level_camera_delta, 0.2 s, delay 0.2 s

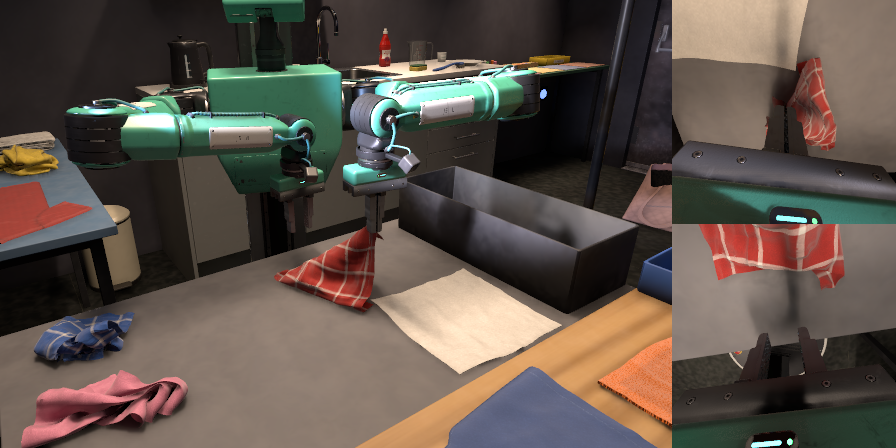R -89 443 1027, 1 100 1, -83 1 -56, 33. L 67 381 873, 0 100 0, -91 0 -42, 2. Base. Camera 534, -1 40 92, 100 2 0

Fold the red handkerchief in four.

R542509492498500498500 L501499498500532500498 B500500500
